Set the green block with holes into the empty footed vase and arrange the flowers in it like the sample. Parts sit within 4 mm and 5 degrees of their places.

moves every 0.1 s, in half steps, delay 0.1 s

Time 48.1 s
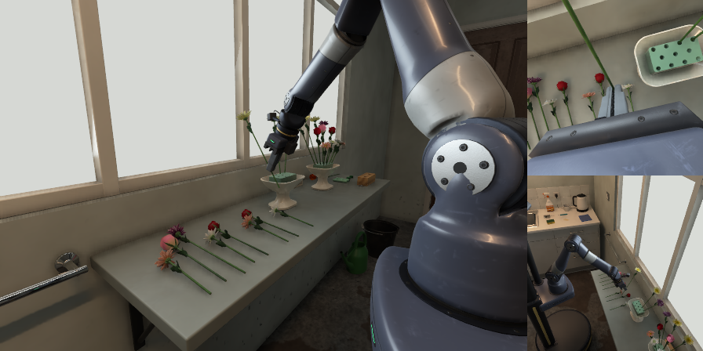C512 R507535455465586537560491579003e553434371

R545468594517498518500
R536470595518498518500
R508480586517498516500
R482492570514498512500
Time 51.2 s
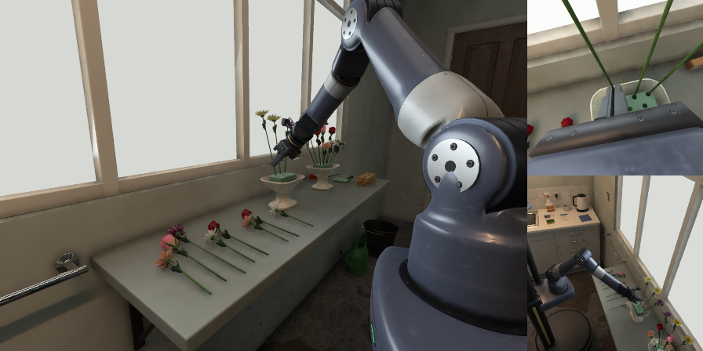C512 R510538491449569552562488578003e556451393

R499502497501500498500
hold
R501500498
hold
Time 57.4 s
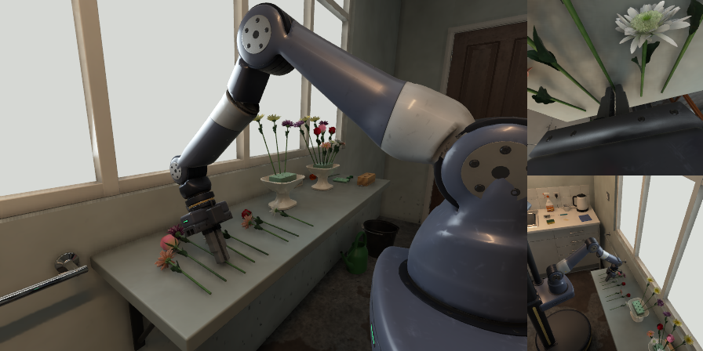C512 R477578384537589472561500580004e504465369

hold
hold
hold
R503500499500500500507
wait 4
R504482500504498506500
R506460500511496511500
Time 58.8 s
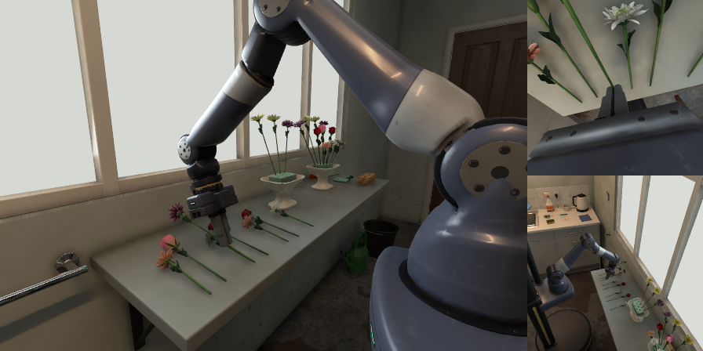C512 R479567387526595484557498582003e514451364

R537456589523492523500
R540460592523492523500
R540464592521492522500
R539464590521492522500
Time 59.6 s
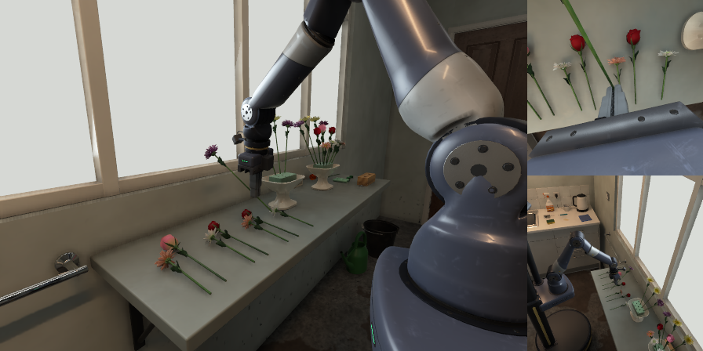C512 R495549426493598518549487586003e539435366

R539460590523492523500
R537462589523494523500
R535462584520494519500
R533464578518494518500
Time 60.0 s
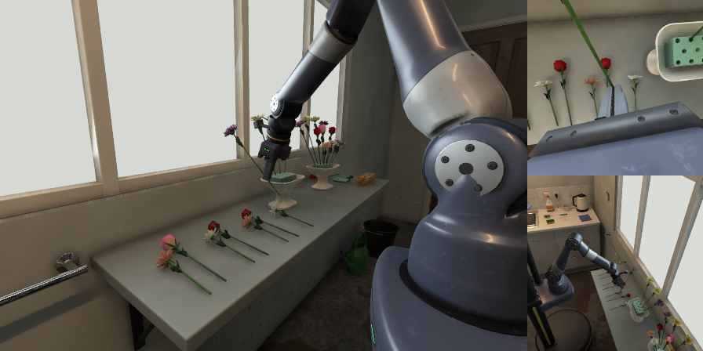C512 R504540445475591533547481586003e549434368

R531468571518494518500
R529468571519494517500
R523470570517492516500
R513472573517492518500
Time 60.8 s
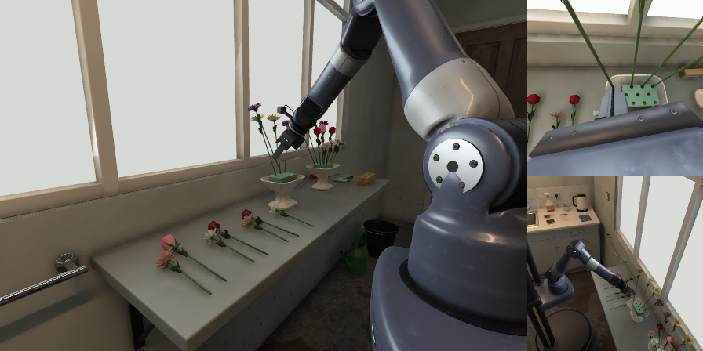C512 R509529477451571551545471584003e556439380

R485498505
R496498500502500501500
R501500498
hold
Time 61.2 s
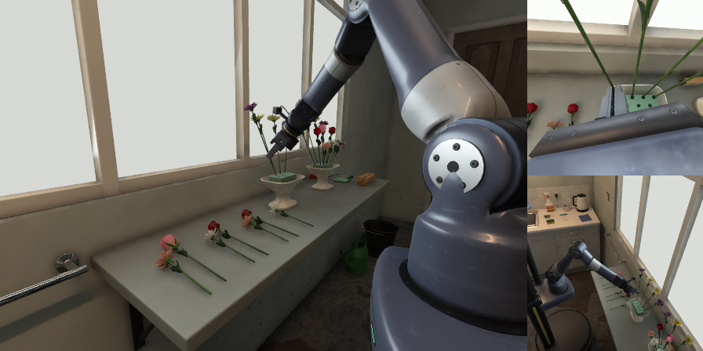C512 R505529479449569552545470584003e555441382

hold
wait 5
R499498497
hold
hold
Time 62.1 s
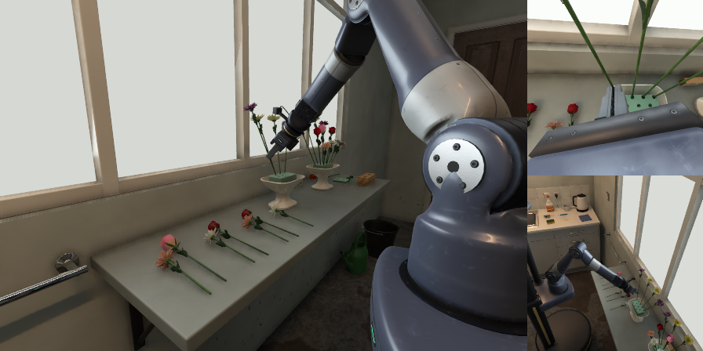C512 R505529479449568552545470584003e555441382

hold
R487500505
R477506514
R481514514
R494518508
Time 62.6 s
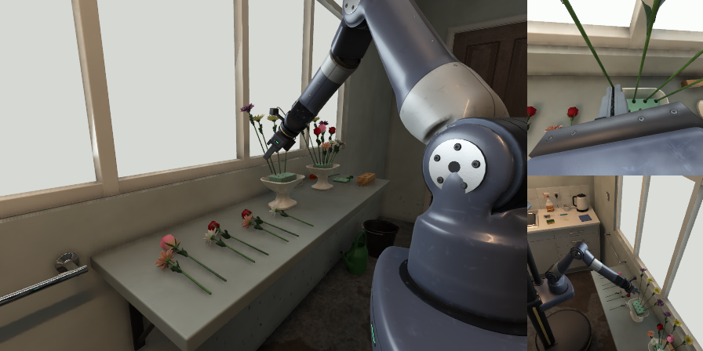C512 R502530481449569552545470584003e553442383

R503520503
R507520503
R510524502
R512530503
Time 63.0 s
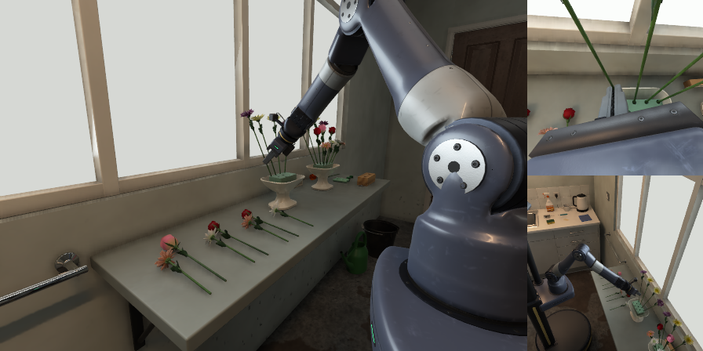C512 R502535482449568552546470584003e552445386

R510528502501500498500
R508522501503500497500
hold
R501502498501500498500
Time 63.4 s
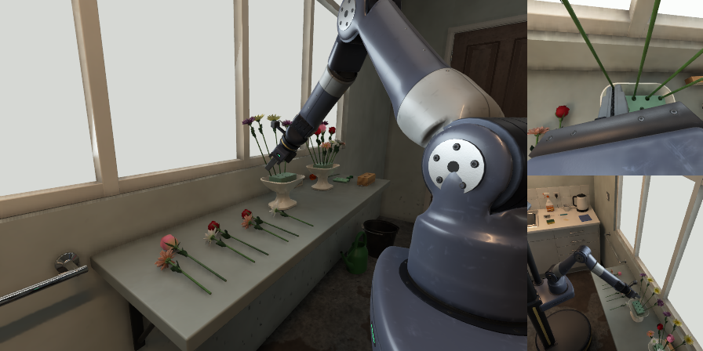C512 R504541483450568553545468583003e552447389

R501498498
hold
R501498498500500500517
hold
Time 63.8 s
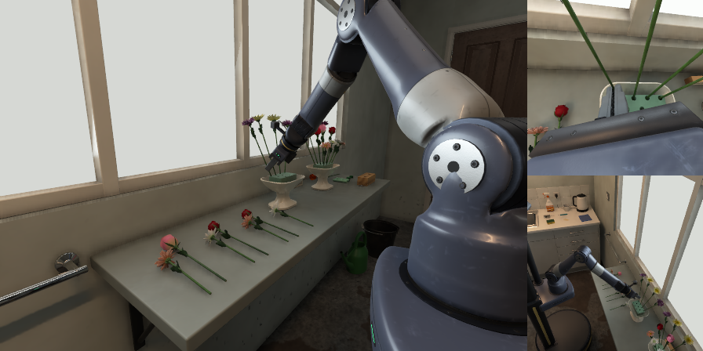C512 R504541483451569553545468583003e552448389

hold
hold
hold
hold
R516490487496502498500
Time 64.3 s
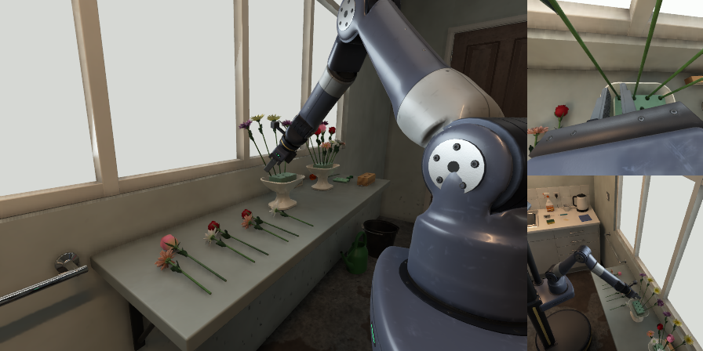C512 R504541483451569553545468583020e552447389

R530482474493504495500
R538478461489504489500
R537482452486504486500
R529486451483506484500
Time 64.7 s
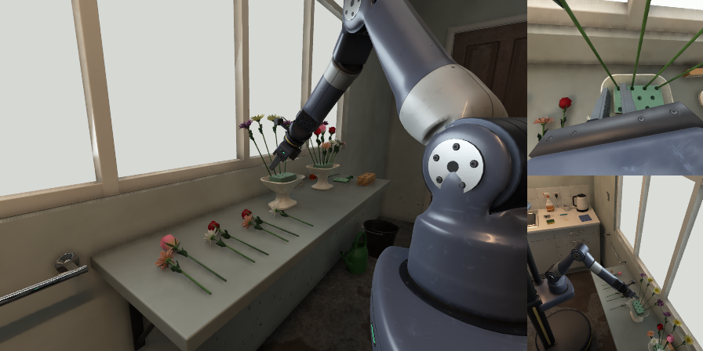C512 R509538478454573551545470584020e554443385

R520494452481508483500
R514500451478508480500
R512506451477508477500
R510508450476510475500
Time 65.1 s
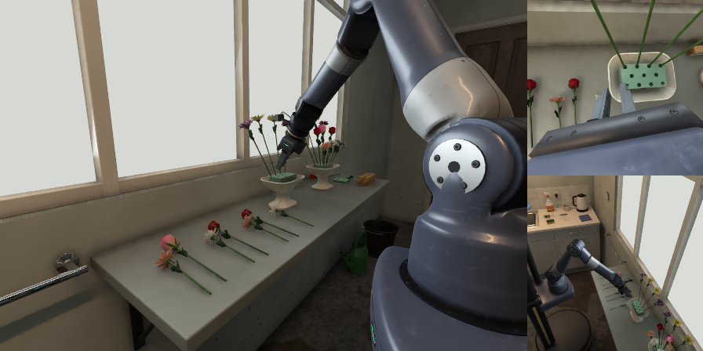C512 R514536468467585541546476585020e555438378

R508514449476510475500
R504518450475510477500
R501522451473510476500
R500526452474510474500
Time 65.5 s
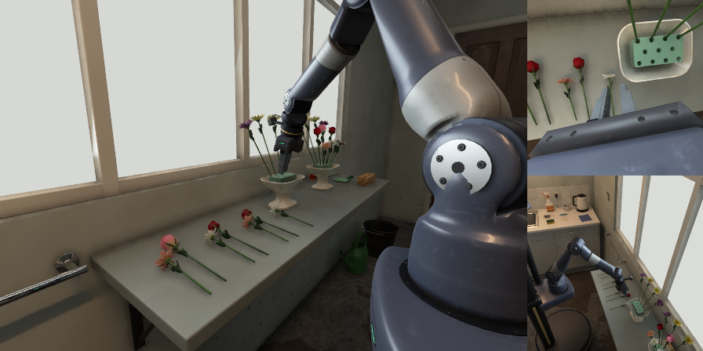C512 R516539457486595527549483586020e551438376

R498530454475510477500
R495534455475510477500
R494536456474510474500
R492540458474510474500
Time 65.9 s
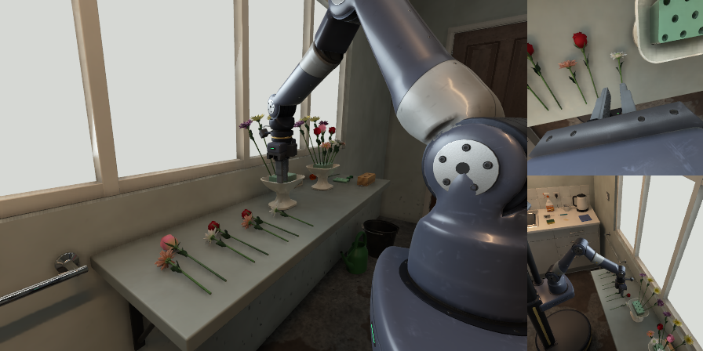C512 R515546447505600508553491584020e544442379

R491542459475510477500
R488542461475510477500
R487542462475510477500
R490540466478508480500
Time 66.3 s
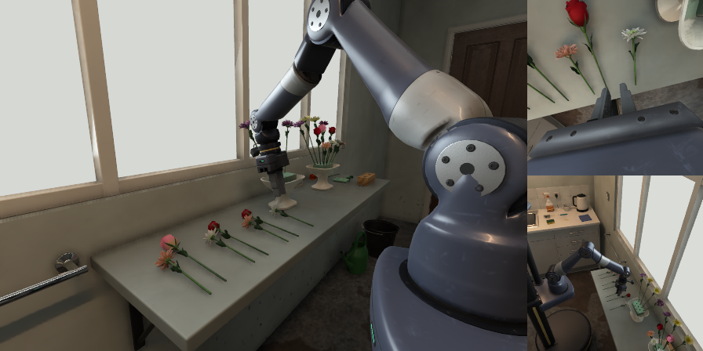C512 R513555438523596488558496581020e535452386

R492532473483506484500
R493522480487506488500
R495514487492504492500
R499506493
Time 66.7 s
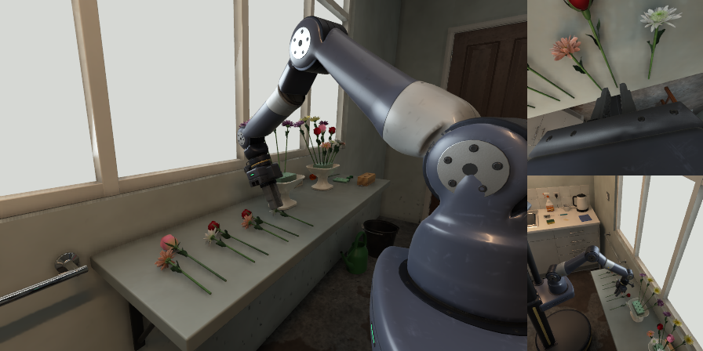C512 R511563432535590473562500578020e529462390

hold
hold
hold
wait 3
R503514497
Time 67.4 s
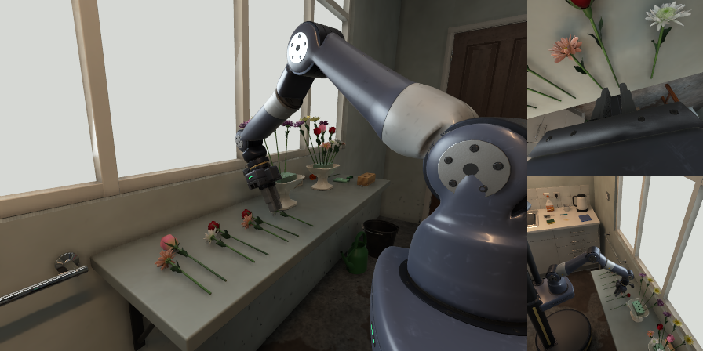C512 R510564432536589472563500578020e528463391

R507532494
R509542493
R509542495500502500500
R507538494
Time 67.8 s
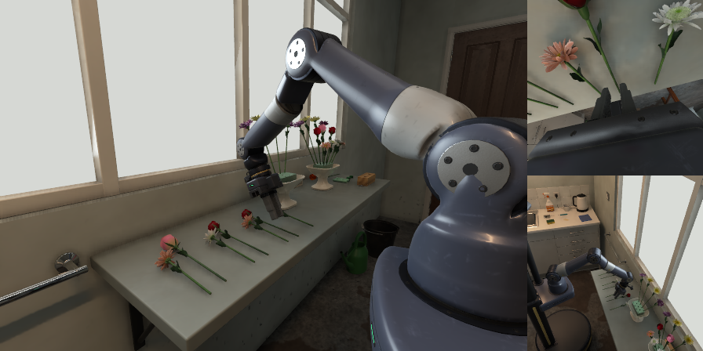C512 R511571431536589471563500578020e527465392

R507530494500500500497
R504522495
R503516497
R503508499
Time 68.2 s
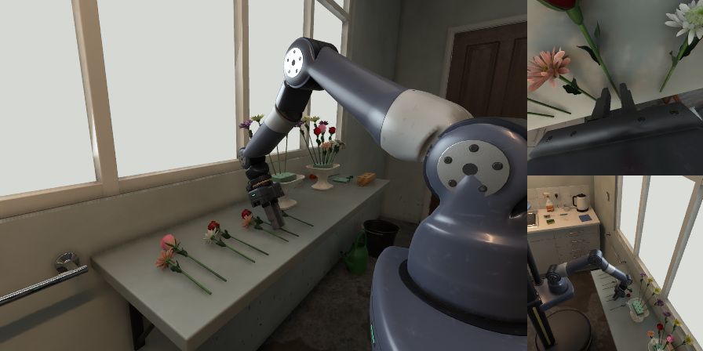C512 R512577430536589471563500578020e526469394

hold
hold
R501498498499500502497
hold
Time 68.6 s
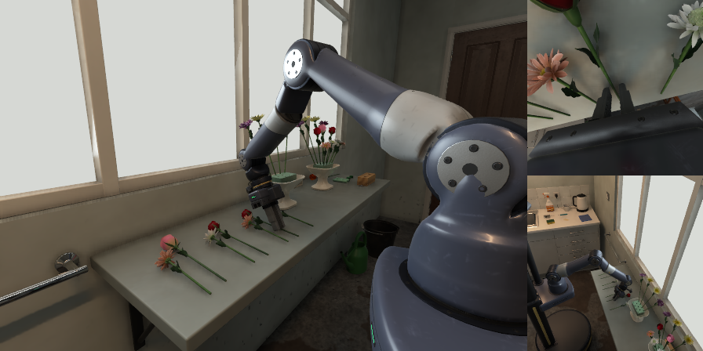C512 R513578430536589471563500578014e526470394

R501498498500500500497
hold
R501500498500500500497
hold
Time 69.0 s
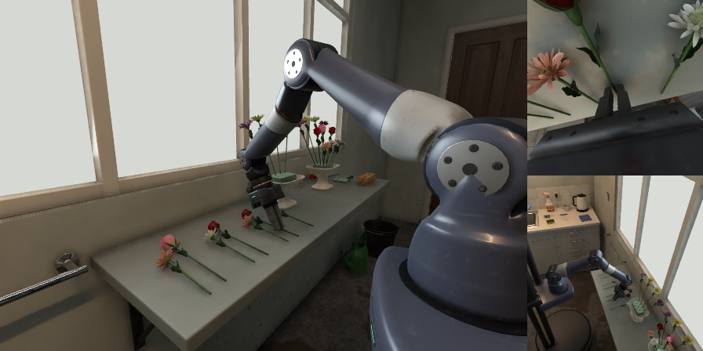C512 R512578430535589471563500578006e526470394

R503498499500500500497
hold
hold
hold
R501482498506500507500
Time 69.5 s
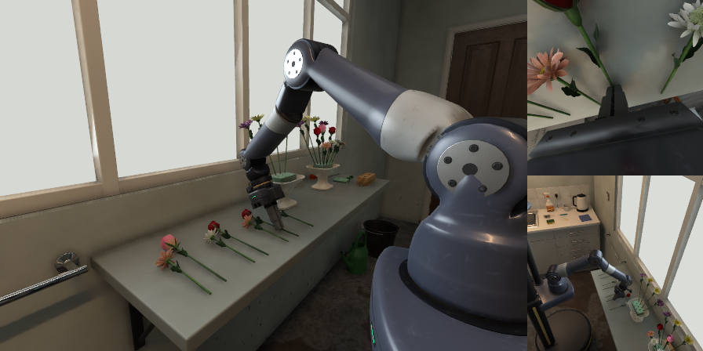C512 R513578430535589471563501578003e526470394

R502462501509502515507
R506444507514504523500
R510436517516504528500
R516436530519504532500
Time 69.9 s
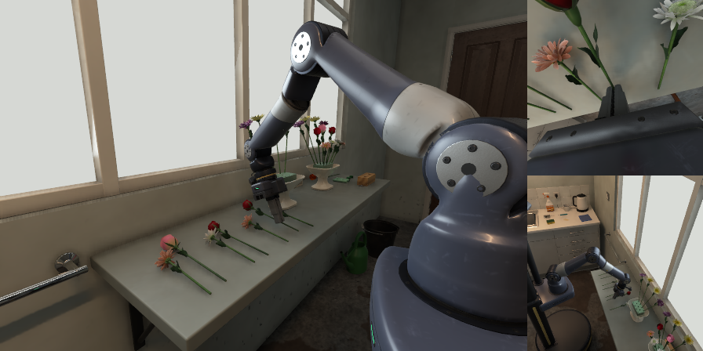C512 R513571430526594476564502577003e531460391

R520446545519504532500
R525456556519504532500
R526460563521504533500
R525460565521504533500
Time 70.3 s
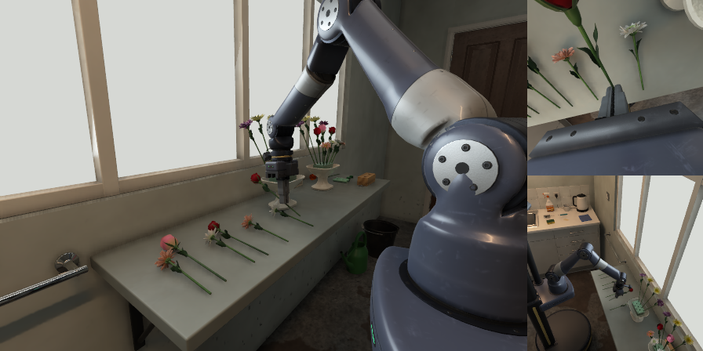C512 R517559440502599490565506575003e543448386

R525460566519504532500
R525460566519504532500
R527460565519504532500
R527458565520504534500
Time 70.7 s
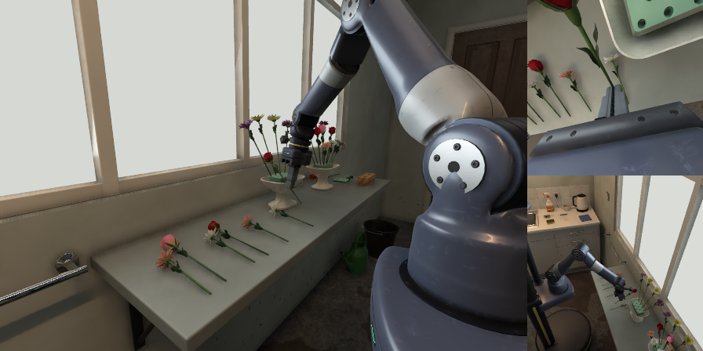C512 R522551455478597505565511575003e554444386

R525458565521504533500
R527456565519506532500
R526456567521506533500
R525458565521504533500
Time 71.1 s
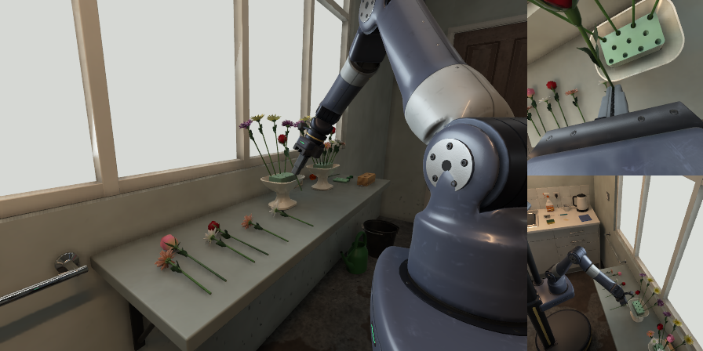C512 R529541470455587521565516575003e564444387

R525456565519504532500
R523456566519504532500
R513460568519504532500
R493472564516504528500
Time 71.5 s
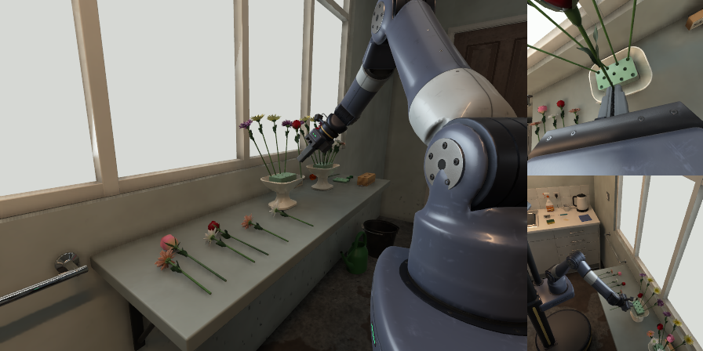C512 R534531485437569534562520575003e571448392

R474482558514504523500
R467492543511502515500
R474498526507502509500
R487500510
